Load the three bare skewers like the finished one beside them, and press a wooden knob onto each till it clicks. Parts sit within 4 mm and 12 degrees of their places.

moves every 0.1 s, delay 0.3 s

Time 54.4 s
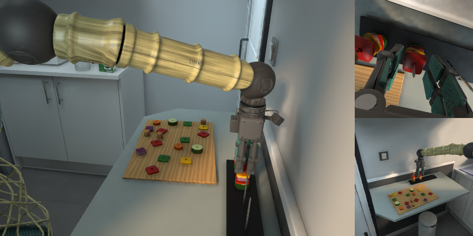C525 R547610405500600500485500401045e434522378

R495464506e494482499
R490463516e492477500
R484470526e491477499
R479483535e492479500
R476494541e493481502
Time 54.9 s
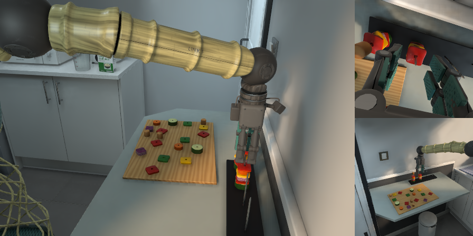C525 R547599406500600500485500401049e432517377

R474506543e495486503
R474514543e498491505
R476521541e501495508
R478526538e503499509
R479531535e505503509
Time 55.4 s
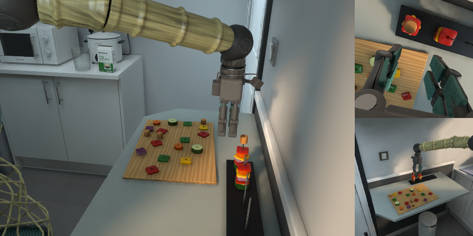C525 R535592425500600500485500401049e428506378

R480533532e506506510
R483534528e507508511
R486532523e507509510
R490524515500500500500e506507507
R494515508e504505504
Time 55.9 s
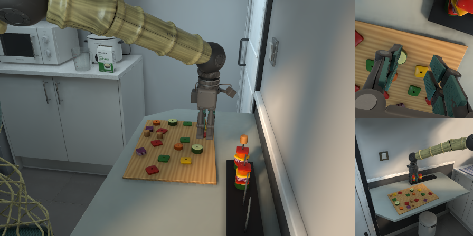C525 R523608445500600500485500401049e430506383

R498506504
hold
hold
hold
R499503500
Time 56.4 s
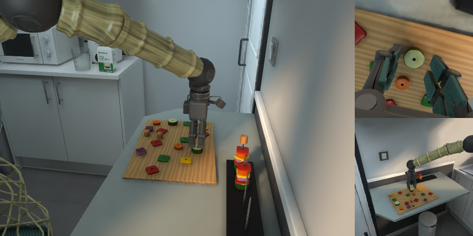C525 R519619453500600500485500401049e433509387

R500507499
R500511500
R500513500
R500511500
R500507500
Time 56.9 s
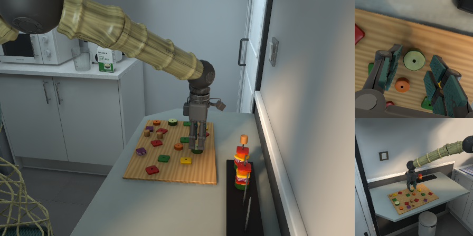C525 R519621452500600500485500401049e433509387

hold
hold
R499499501500500500485
hold
hold
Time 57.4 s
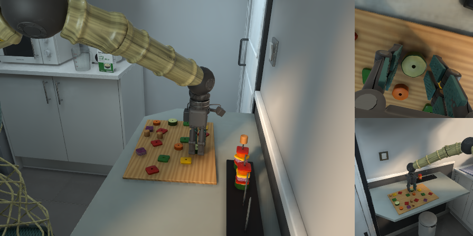C525 R519626452500600500485500401049e434512388

R500500500
hold
hold
hold
hold
R500494501
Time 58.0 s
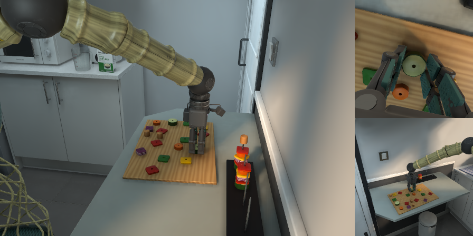C525 R519626452500600500485500401036e434512388

R500486500
R501475497e494491493
R503467492e492489490
R508465481e491489487
R513467471e491492484
R516471463e492496483
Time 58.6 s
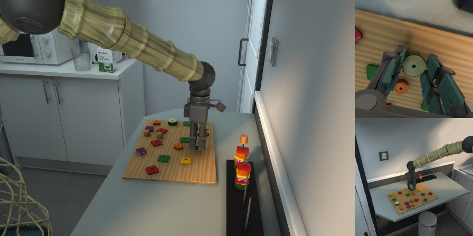C525 R519620452500600500485500401036e433509387

R517476461e493499484
R519479458e495502485
R519483458e496504487
R520485456e497506488
R520488456e499508490
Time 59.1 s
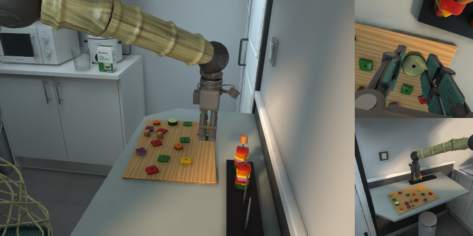C525 R526603435500600500485500401036e428506378

R520490456e500510492
R520493455
R520495455
R519497456
R519499459
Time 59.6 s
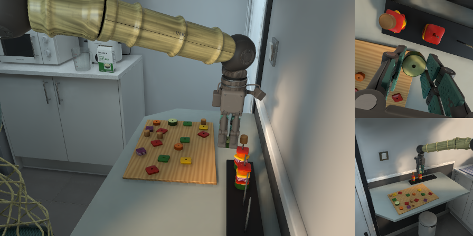C525 R537595411500600500485500401036e427510372

R517501463e506518502
R512501475e505515501
R506501485
R502499494
hold
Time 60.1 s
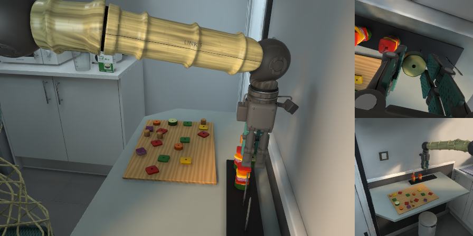C525 R548594388499600500485500401036e430518372

hold
R500500501
R499500501
R495500501
R491499502
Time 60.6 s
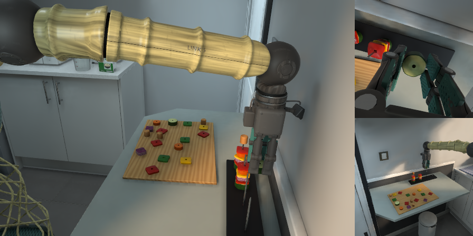C525 R550594383500600500485500401036e431520372

R488499502
R487501502
R491503502
R495505502
R498506502
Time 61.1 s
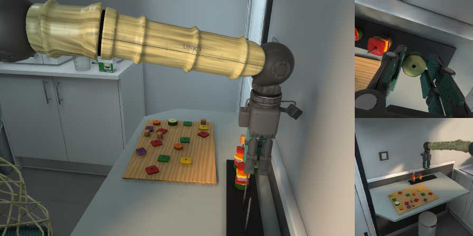C525 R547595384500600500485500401036e429518369

R499507501
R499510500
R499515500
R500525501
R500534501e504517498
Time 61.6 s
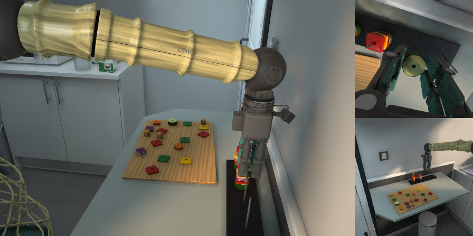C525 R544598384500600500485500401036e428517367

R500539501e504520498
R499538500
R499528500
R500516501
R499509501
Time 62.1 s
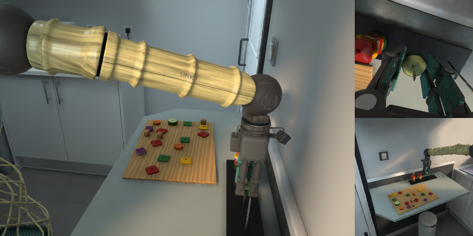C525 R544613384500600500485500401036e430524366

R499506501
hold
hold
R499499501
hold
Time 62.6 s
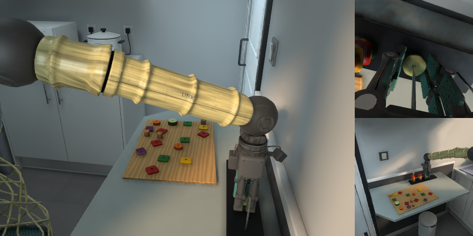C525 R544623384500600500485500401036e431529367

R500499500500500500513
hold
hold
hold
R499499501
